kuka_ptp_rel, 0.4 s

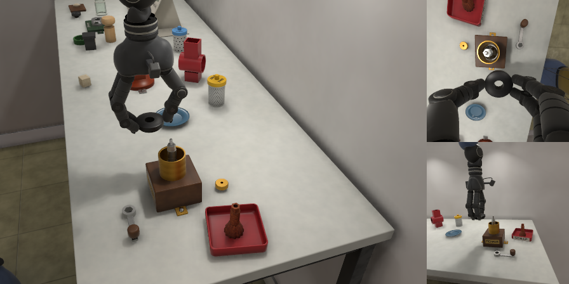R joints -27 135 30 113 -67 33 -24, 667 -415 167, 1 1 -100, -97 22 -1, 51, tips 0 -37 176, 15 37 178, -15 36 178. Torso joints 493. Base. Camera 408 -1071 618, 43 68 -59, 85 -53 2

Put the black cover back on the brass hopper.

PTP_REL {A1 1.02, A2 -1.56, A3 -3.22, A4 -4.98, A5 -2.40, A6 0.62, A7 -7.68}
GRIP(35.0)
